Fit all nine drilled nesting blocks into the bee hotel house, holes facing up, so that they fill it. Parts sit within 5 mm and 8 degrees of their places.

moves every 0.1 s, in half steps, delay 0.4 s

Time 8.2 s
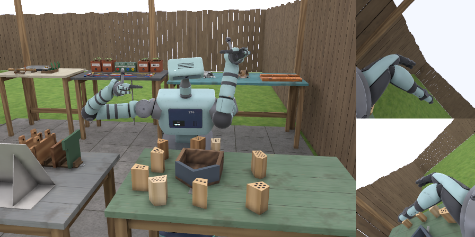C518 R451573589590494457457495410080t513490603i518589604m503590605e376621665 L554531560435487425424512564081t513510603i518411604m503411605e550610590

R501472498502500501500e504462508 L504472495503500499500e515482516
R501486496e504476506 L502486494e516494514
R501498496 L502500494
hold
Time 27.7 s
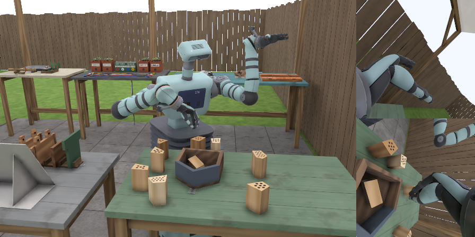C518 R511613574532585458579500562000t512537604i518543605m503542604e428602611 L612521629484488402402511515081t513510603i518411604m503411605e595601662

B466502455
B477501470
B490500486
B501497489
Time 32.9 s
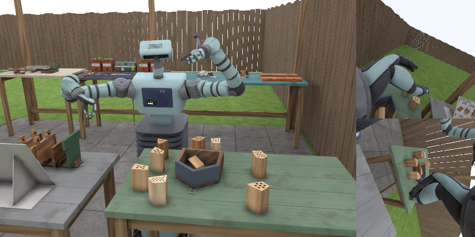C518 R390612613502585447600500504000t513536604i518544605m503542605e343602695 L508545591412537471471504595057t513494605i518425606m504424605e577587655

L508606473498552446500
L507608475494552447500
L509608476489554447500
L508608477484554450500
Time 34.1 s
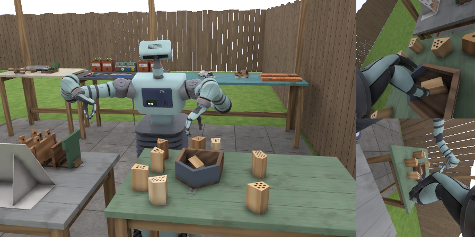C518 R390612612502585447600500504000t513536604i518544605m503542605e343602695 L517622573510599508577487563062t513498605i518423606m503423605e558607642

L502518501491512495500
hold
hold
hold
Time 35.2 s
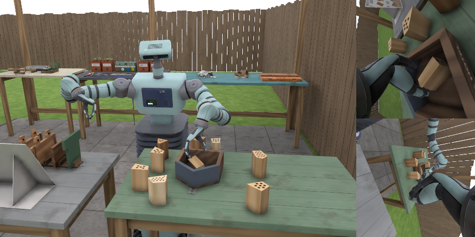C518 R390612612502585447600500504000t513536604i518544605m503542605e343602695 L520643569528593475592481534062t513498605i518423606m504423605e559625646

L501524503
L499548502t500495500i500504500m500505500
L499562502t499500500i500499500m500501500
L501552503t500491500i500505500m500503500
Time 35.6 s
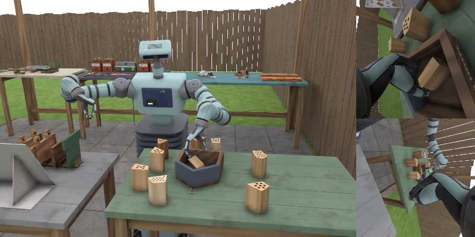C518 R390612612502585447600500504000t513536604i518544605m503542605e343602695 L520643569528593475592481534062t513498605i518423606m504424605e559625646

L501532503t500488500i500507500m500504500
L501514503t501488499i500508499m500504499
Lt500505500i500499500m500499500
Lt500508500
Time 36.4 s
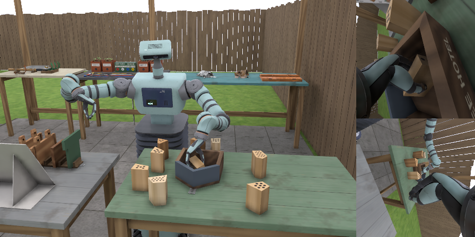C518 R390612613502585447600500504000t513536604i518544605m503542605e343602695 L520658569528593475592481534043t513487605i518431605m504431605e558632649

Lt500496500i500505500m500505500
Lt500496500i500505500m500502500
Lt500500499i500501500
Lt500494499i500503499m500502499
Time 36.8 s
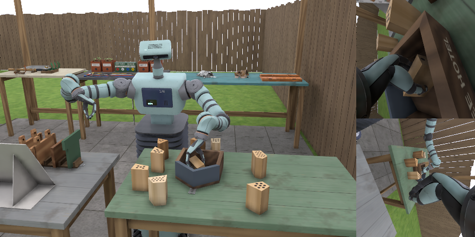C518 R390612612502585447600500504000t513536604i518544605m503542605e343602695 L520658569528593475592481534044t513489605i518432605m504432605e558633649

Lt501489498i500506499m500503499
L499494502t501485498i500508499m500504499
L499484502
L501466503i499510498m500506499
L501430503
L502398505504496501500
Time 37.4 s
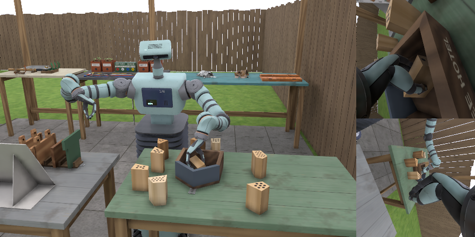C518 R390612612502585447600500504000t513536604i518544605m503542605e343602695 L520658569528593475592481534038t513487604i518436605m504435605e558633649

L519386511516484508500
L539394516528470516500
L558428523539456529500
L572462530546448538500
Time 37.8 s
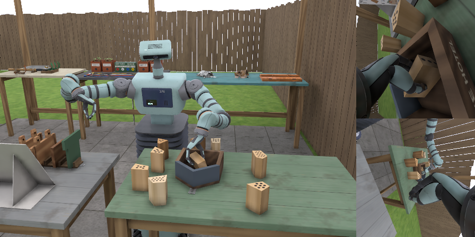C518 R390612612502585447600500504000t513536604i518544605m503542605e343602695 L520650569528593475592481534037t513486604i517436605m504436605e559629648

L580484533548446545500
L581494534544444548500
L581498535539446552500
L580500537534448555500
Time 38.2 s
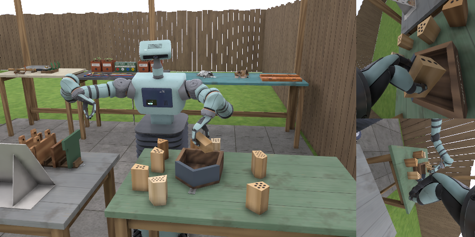C518 R390612612502585447600500504000t513536604i518544605m503542605e343602695 L527630573518598499585484550037t513486604i517436605m503436605e562614645

L580502537528448557500
L578508538523450559500e552546568
L576526542518452564500t500486498i500509499e546564578
L574548542512454562500e535576587
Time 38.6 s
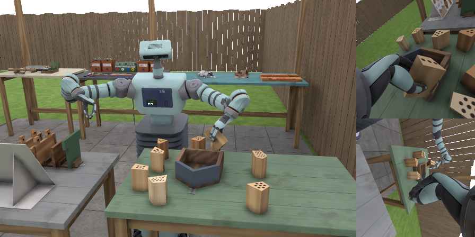C518 R390612612502585447600500505000t513536604i518544605m503542605e343602695 L544628581475592531563491577037t513486604i517436605m503436605e574612652

L563576538506460553500
L547596530504470542500
L524576517503484522500
L504544508500494506500
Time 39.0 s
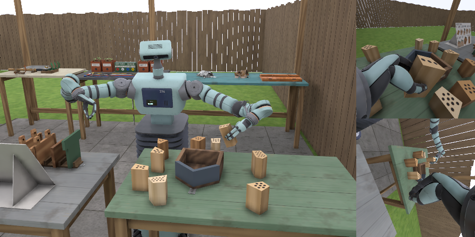C518 R390612612502585447600500505000t513536604i518544605m503542605e343603695 L560631589426562527532497595037t513486605i517436605m503436605e587622669

L497518503
L499500504500502500500
L499496504
hold
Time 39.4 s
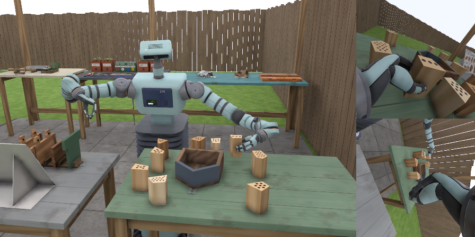C518 R390612613502585447600500504000t513536604i518544605m503542605e343603695 L570647594407535508509500600037t512486605i517437605m503436605e588638682

hold
hold
L497494501
hold
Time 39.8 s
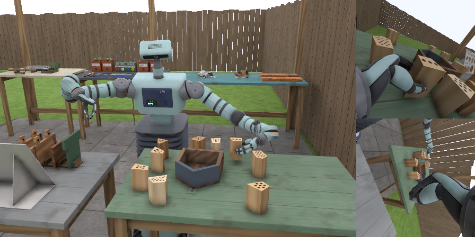C518 R390612612502585447600500505000t513536604i518544605m503542605e343603695 L570650594406534508509500600037t512486605i517437605m503436605e587639682

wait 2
L497500501
L497506501501500503500e489510490
L497516501e480516484
L498524499501502503500e481512482
L497518501e488508487
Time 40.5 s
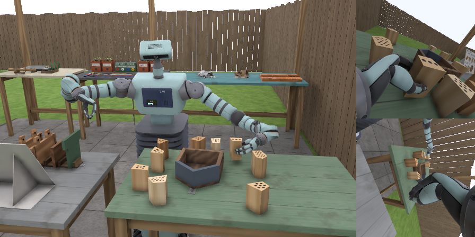C518 R390612612502585447600500504000t513536604i518544605m503542605e343603695 L570650594406534509509500600037t512486605i517437605m503436605e587639682

L497510501e492504493
hold
hold
hold
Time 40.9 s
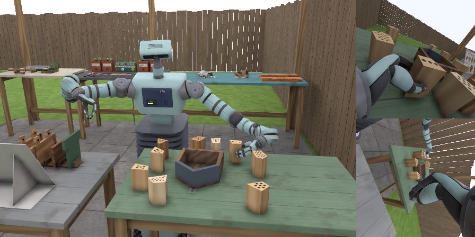C518 R390612612502585447600500504000t513536604i518544605m503542605e343602695 L570654594406532510510499600037t512486605i517437605m503436605e584641680

Lt502485497
Lt502489498i500506499m500504499
Lt500496500i500502500m500501500
Lt500501500i500499500m500499500
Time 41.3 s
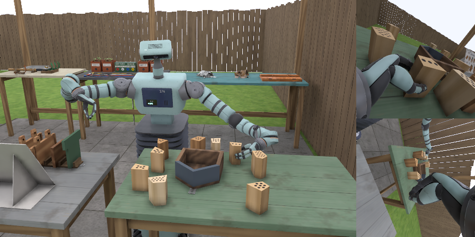C518 R390612613502585447600500504000t513536604i518544605m503542605e343602695 L569656594406532510510499599037t512486605i517437605m503436605e583642679

Lt499501500i500499500
Lt500501500i500498500m500498500
Lt500502500i500498500m500497500
Lt500505500i500494500m500495500
Lt500504500i500495500
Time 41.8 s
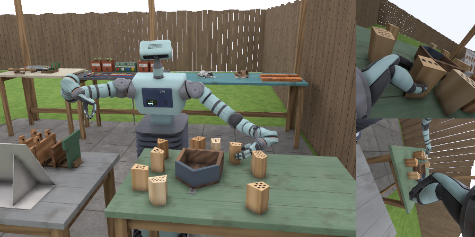C518 R390612612502585447600500504000t513536604i518544605m503542605e343603695 L569656594406532510510499599040t512488605i517436606m503435605e583642679

hold
Lt501500500
hold
hold
L499484502t500506500i500494500m500494500
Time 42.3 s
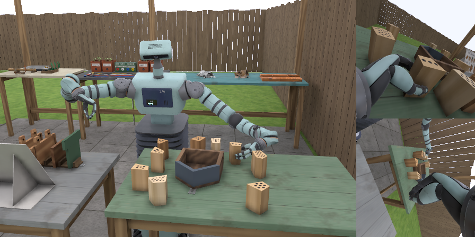C518 R390612612502585447600500504000t513536604i518544605m503542605e343603695 L569656594406532510510499599049t512492605i517430606m503431605e583642679

L499466502t500509500i500491500m500491500
L499432504
L498398506498500495500
L490380511491500478500
L479380518485502459500
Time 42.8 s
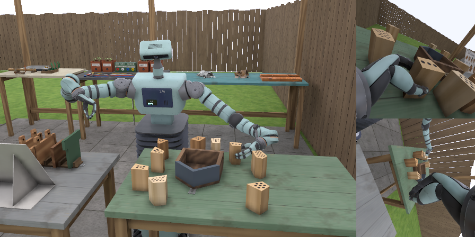C518 R390612612502585447600500504000t513536604i518544605m503542605e343603695 L569654594406532510510499599055t513495605i518426606m503427605e584642679

L470406525480502438500
L464434530474498425500
L461464533471496420500e526460535
L458484534470496419500e519470530
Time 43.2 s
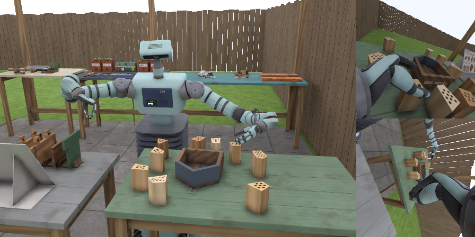C518 R390612612502585447600500505000t513536604i518544605m503542605e343602695 L568632595411544508510502599067t513501605i518421606m503421605e590634682

L458494534470492423500e516472527
L461498531474490431500e511474517
L473500522482494451500e506480506
L485500512489498473500e504486501
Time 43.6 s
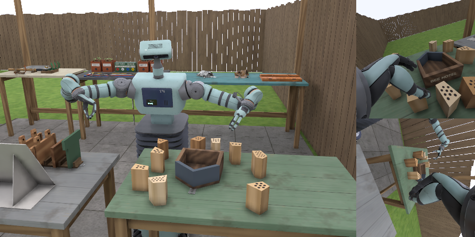C518 R390612613502585447600500504000t513536604i518544605m503542605e343602695 L561622601450586494513515598067t513501605i518421606m503421605e598622690

L495500507495498490500e501494498
hold
hold
L499496502
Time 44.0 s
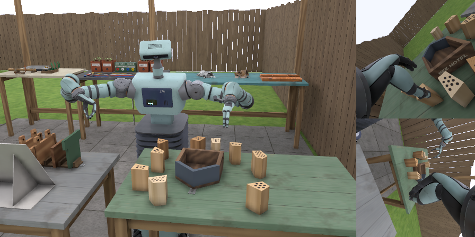C518 R390612613502585447600500504000t513536604i518544605m503542605e343602695 L556623605493597476517525595067t513501605i518421606m503421605e600617694

R499496504 L499494502
R501484504e505494498 L501484504498500499500e506464508
R501464504498500499500e509480499 L500466506e508424518
R500450506e513466500 L500450506e508402518
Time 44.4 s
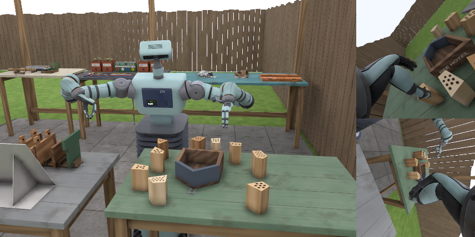C518 R390612612502585447600500504000t513536604i518544605m503542605e343603694 L556623605495597475517526595067t513501605i518421606m503421605e601616695

R502446507e514460497 L500446506e505398515
R499452504e515462495 L501452503e503408510
R500458500e514466497 L500458500e499416508
R499464497e514466497 L501462498e499416508
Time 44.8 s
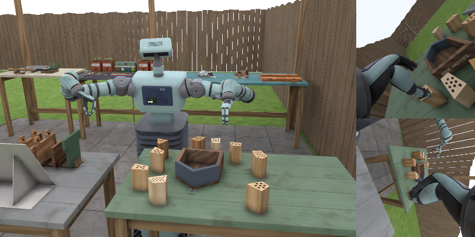C518 R390608612502584446600500504000t513536604i518544605m503542605e344600695 L555619605496596474517526595067t513501605i518421606m503421605e602608697

R499476497e513472498 L500472500e498420506
R498490499502500501500 L499488502e497442503
R499498502
hold
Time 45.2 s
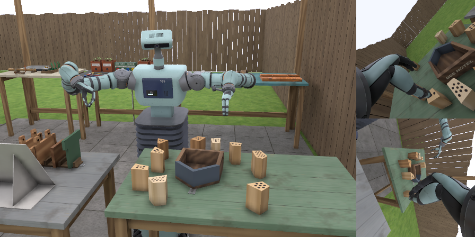C518 R390596613503584446600500505000t513536604i518544605m503542605e347591695 L556608606496596474517526595067t513501605i518421606m503421605e603587700

R500496500
hold
hold
B498503508
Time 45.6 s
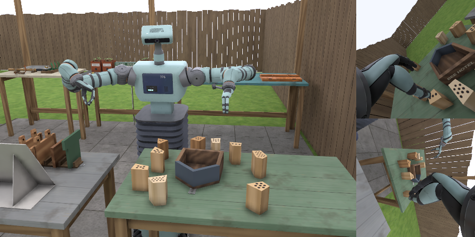C518 R390595613503585447600500505000t513536604i518544605m503542605e348587695 L555606606496596474517526595067t513501605i518421606m503421605e602575701

B493510523
B488517539
B484522552
B481525562
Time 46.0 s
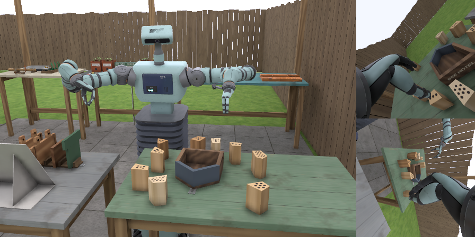C518 R390595612503585447600500505000t513536604i518544605m503542605e348588695 L556606605496596474516526595067t513501605i518421606m503421605e602575701

B480527565
B481526563
B483523555
B486518544
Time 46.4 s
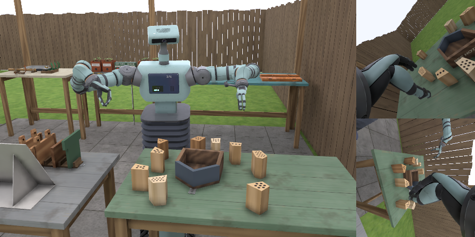C518 R411595608509585448599500516000t513536604i518544605m503542605e361587685 L577606619499597474506526596067t513501605i518421606m503421605e613576719

B491512529
B498505513
L492496497503500499500 B507500511
B518499523
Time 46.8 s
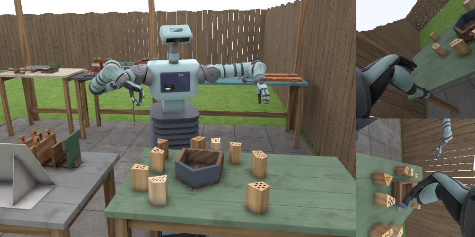C518 R451595606518585450594500534000t513536604i518544605m503542605e387587672 L612606648503596474488527596067t513501605i518421606m503421605e627575753

B530501540
B540502553
B546503561
B548503564
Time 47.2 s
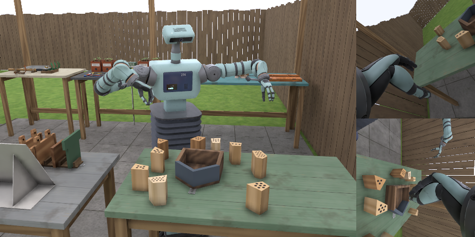C518 R464594605522585451591500541000t513536604i518544605m503542605e395588667 L621605659506597474481526595067t513501605i518421606m503421605e630575763

B547503563
B541502555
B532501543
B520501528
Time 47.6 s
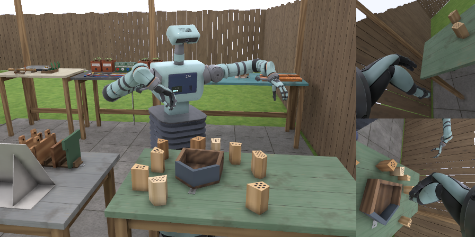C518 R491595586528585455585500553000t513536604i518544605m503542605e414588637 L638606662509597476468526591067t513501605i518421606m503421605e632575768

B508500512
hold
hold
hold
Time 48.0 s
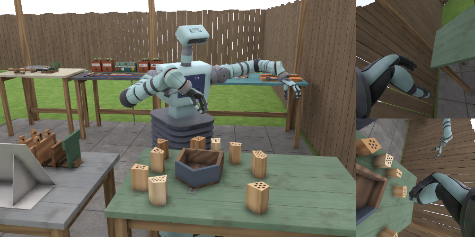C518 R525595570535585461574500567000t513536604i518544605m503542605e440587608 L658606670513597478453525584067t513501605i518421606m503421605e633575774

hold
L503500497
hold
hold
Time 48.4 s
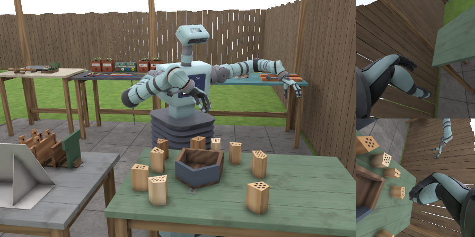C518 R528594571536585461573500568000t513536604i518544605m503542605e444587605 L659605673514597478451526583067t513501605i518421606m503421605e633575775

hold
hold
R494494494500508500500m500501500
R486490485502520501500t500493502i500507502m500509502
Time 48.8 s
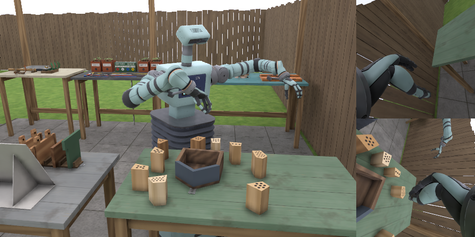C518 R529595569536585461573500568000t513536604i518544605m503542605e444587605 L660606671513597478451526583067t513501605i518421606m503421605e633575774

R470482466504542501500t500475503i501524503m500526503
R453478447505562504500t500464500i500530501m500535500
R444478437505574504500t500469499i500529499m500527499
R441484432506580502500i499517498m500516498
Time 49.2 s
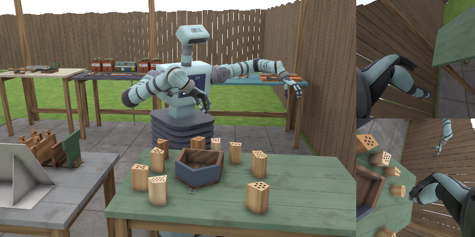C518 R529594569535585461575500567000t513536604i518544605m503542605e443587605 L660606672513597478451526583067t513501605i518421606m503421605e633575774

R443490428506580500500
R443498427506580500500i500503499
R442518426506582500500
R442540426505582498500
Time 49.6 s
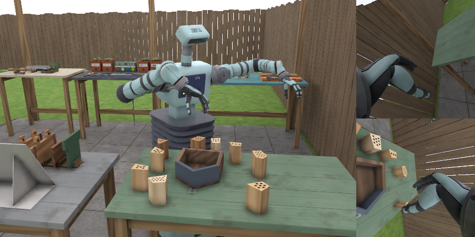C518 R517591556510588453598500522061t513502606i518576607m503576606e437582607 L659606672513597478451526583067t513501605i518421606m503421605e633575774

R442574426503582497500
R440602425503582497500
R440616425504580495500
R440618425502580494500
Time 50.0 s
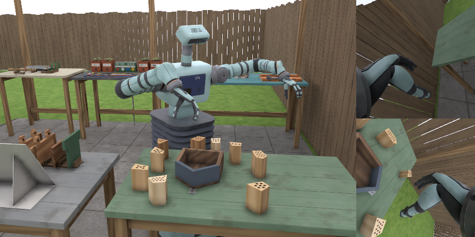C518 R506592542486590459595500469070t512497605i518581606m503580606e436577608 L660606672513597478451526583067t513501605i518421606m503421605e633575774

R441614428502578494500
R446604436501572496500
R462574457499550497500
R480538480498528499500
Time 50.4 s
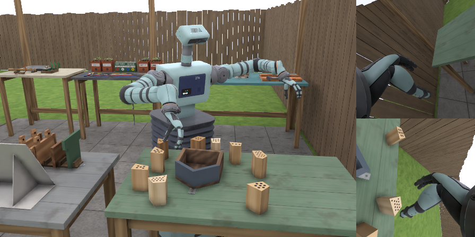C518 R491616523468593481553500415071t512497605i518581605m503580606e441583606 L660606672513597478451526583067t513501605i518421606m503421605e633575774

R489514494
hold
hold
hold
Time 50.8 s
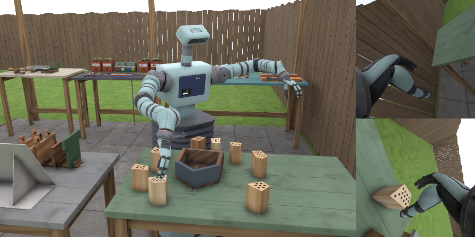C518 R481635512466594497512501401071t512497605i518581605m503580606e459591603 L660606671513597478451526583067t513501605i518421606m503421605e633575774

hold
hold
R499498502
hold
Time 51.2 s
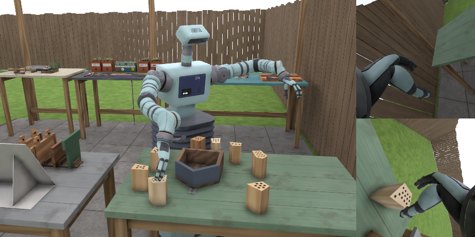C518 R480637511466594498507500400071t512497605i518581605m503580606e462591603 L660606672513597478451526583067t513501605i518421606m503421605e633575775

hold
R499504504t500502500i500498500m500498500
R499514504498502499500t500504500i500495500m500495500
R499526504
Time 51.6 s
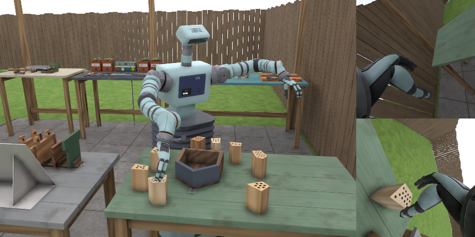C518 R480637510466594498507500400071t512497605i518581605m503580606e463591603 L660606672513597478451526583067t513501605i518421606m503421605e633575774

R499534502500500500500t500503500i500496500m500495500
R499528502t500503500i500496500
R499518504t500503500i500497500
Rt500501500i500501500
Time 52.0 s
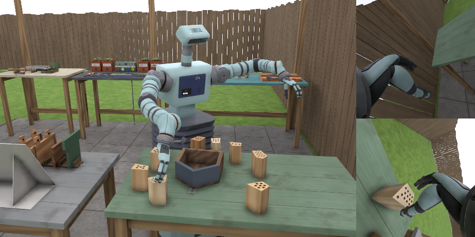C518 R480639511466594498507500400067t513499605i518579605m503579606e463592603 L660606672513597478451526583067t513501605i518421606m503421605e633575774

Rt500503500i500498500m500498500
Rt500501500i500499500m500499500
R499498504t500502500
Rt500501500i500498500m500498500
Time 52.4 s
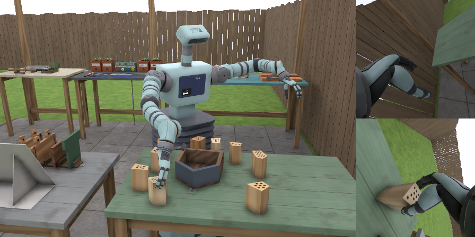C518 R480646510466594498507500400058t513503605i518574605m503574606e465595603 L660606672513597478451526583067t513501605i518421606m503421605e633575774

Rt500503500i500495500m500495500
Rt500504500
Ri500495500m500495500
Rt500504500i500495500m500500499
Rt500499500i500499500m500499500
